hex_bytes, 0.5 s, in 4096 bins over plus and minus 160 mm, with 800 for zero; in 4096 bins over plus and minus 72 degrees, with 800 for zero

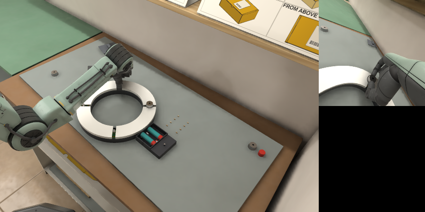R -129 700 800, 0 100 5, -5 -5 100, 9, tips 22 36 128, 24 74 130, 8 54 76, -13 52 68. Base. Camera 1510, 4 72 69, 100 -5 0

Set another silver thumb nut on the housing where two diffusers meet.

7FF7E180080B7C7C08FFF800800800800800800800800800800800800800800800
